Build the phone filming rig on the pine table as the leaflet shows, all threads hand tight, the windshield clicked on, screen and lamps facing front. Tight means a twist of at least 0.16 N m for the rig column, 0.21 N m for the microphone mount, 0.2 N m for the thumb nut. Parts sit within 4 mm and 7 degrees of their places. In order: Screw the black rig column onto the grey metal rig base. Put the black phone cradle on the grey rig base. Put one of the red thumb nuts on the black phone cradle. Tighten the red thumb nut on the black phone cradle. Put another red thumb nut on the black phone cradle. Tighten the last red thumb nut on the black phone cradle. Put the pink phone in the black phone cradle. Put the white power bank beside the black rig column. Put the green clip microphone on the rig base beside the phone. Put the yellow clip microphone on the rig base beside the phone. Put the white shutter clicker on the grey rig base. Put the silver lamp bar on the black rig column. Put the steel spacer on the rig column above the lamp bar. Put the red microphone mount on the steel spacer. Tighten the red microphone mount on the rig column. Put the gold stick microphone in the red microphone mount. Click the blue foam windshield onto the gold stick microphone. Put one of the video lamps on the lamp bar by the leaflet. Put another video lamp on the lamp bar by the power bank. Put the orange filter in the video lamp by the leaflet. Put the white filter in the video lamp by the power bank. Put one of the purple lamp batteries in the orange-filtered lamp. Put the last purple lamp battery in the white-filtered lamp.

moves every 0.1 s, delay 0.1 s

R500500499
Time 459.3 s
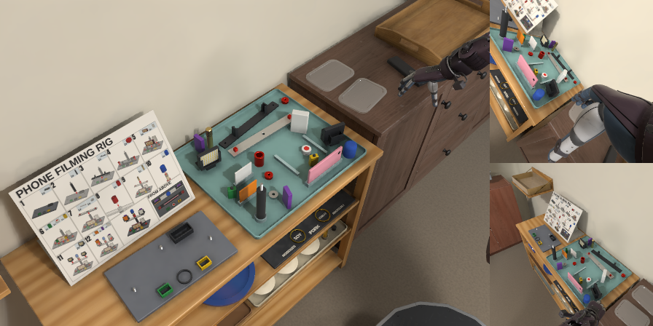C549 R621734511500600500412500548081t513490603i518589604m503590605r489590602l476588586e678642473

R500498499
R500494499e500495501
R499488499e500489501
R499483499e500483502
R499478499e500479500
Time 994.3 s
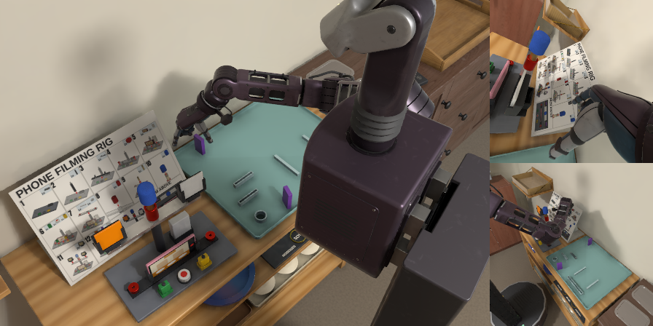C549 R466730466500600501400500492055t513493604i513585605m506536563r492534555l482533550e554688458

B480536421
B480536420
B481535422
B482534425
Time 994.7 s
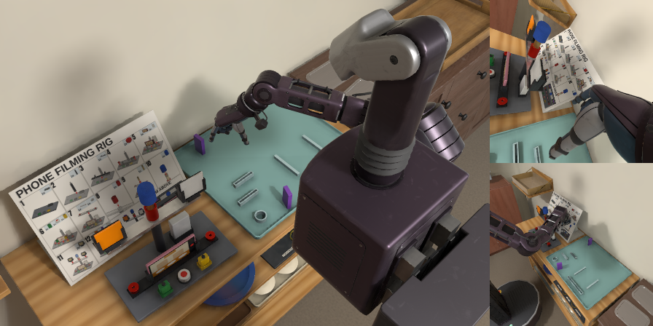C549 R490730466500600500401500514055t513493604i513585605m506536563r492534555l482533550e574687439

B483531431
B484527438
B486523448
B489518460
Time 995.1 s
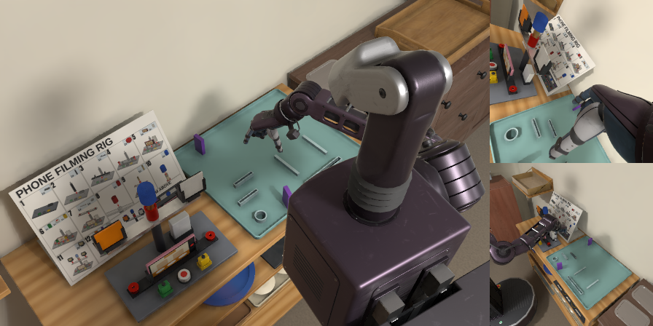C549 R512730462500600500406500534055t513493604i513585605m506536563r492534555l482533550e588687417

B492513470
B496507483
hold
hold
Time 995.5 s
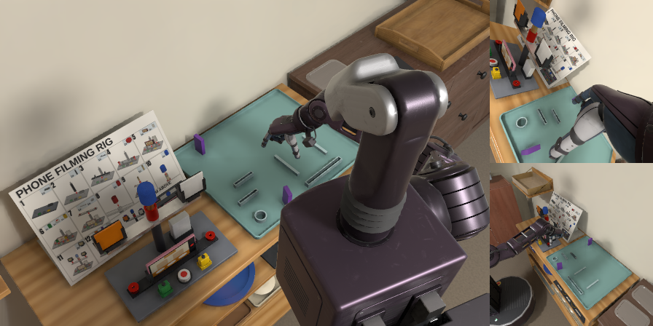C549 R521729458500600501410500543055t513493604i513585605m506536563r492534555l482533550e593687407

hold
hold
hold
hold
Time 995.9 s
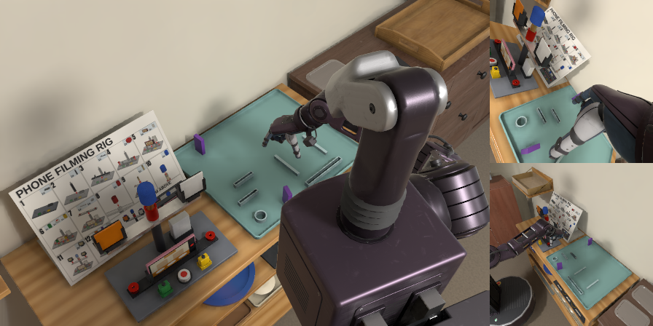C549 R521730459500600500410500543055t513493604i513585605m506536563r492534555l482533550e593687407

hold
hold
R503513501500508500500t500505500i500496500
R507526502500516500500t500512500i500487500
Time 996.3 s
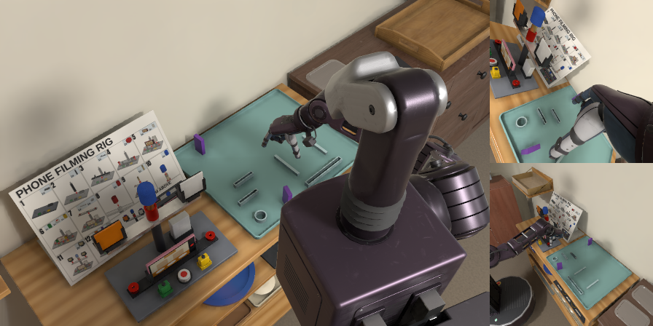C549 R521730458500600500410500543055t513493604i513585605m506536563r492534555l482533550e593687407

R509535503500520500500t500511500i500488500
R508534503500520500500t500510500i500491500
R507535503500521500500t500504500i500495500m500500499
R507535503501521500500t500503500i500498500m499500500
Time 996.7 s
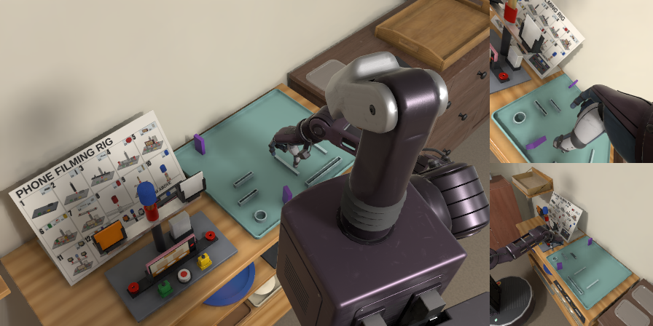C549 R524741460500600499422501563036t513505605i513572605m506536563r492534555l482533550e592693402

R507536502501521500500t500504500i500494500m500500499l500500499
R507536502501521500500t500501500i499500500m500500501l501500500
R506536502500521500500t500504500i500495500m500500499
R504536502500520500500t500499500i500502500m500500501
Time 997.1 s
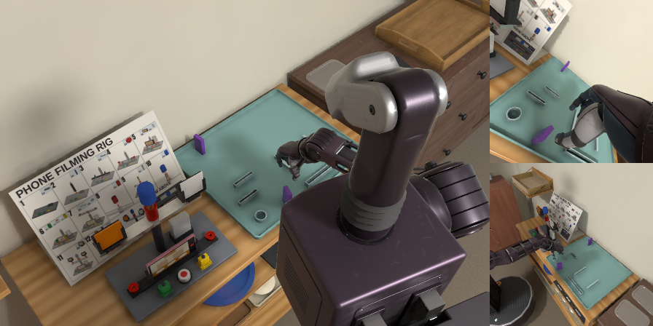C549 R527756461500600500444500583029t513510605i513567605m505536562r492534555l482533550e587700396

R501532500501515499500i500502500
R500527499501510499500
R499516498
hold
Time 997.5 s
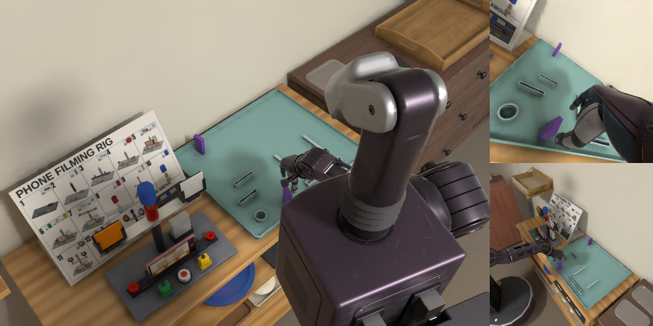C549 R528769462500600500462500593031t513509605i513569605m505536563r492534555l483533550e579705392

hold
hold
hold
R500504500
R500509500
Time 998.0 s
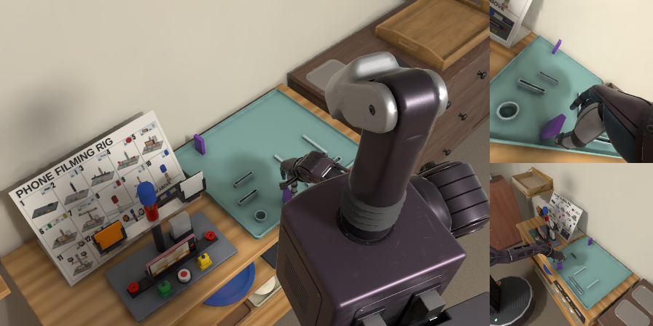C549 R528770462500600500464500593031t513509605i512569605m505536563r492534555l483533550e578705391

R500516500
R499520499
R499516499
R499509499
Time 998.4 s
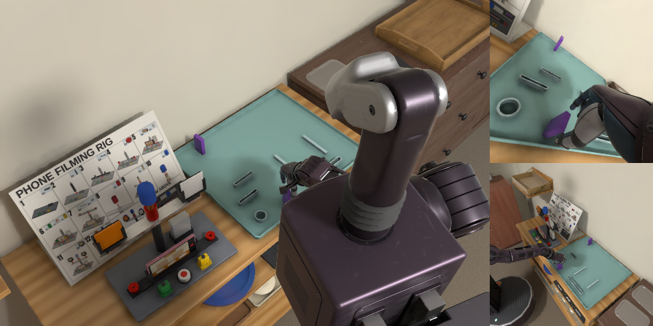C549 R528776462500600500463500593031t513509605i512569605m505536563r492534555l483533550e575705392

R500503500
hold
hold
hold
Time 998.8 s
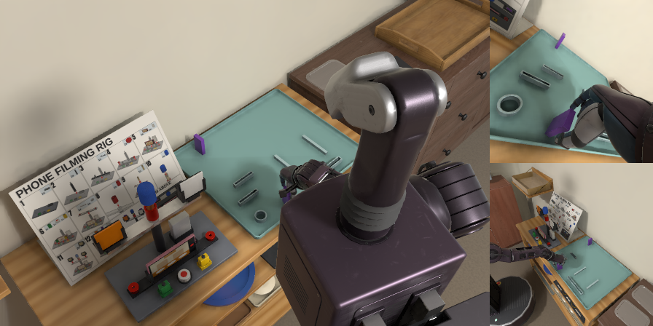C549 R528779462500600500464500593031t513509605i512569605m505536563r492534555l483533550e573705392

Rt500504500i500495500
hold
Rt500504500i500495500
Rt500504500i500495500
Rt500504500i500495500
